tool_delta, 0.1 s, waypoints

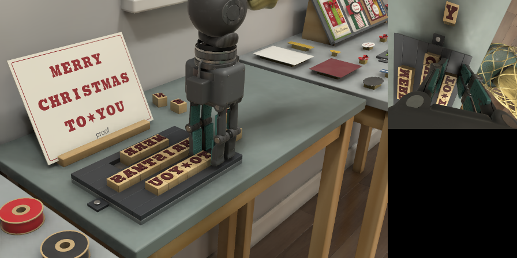R 40 396 723, 1 100 0, 75 -1 -66, 34. Camera 1195, 1 45 89, 100 -2 0

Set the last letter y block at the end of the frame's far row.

R500500485
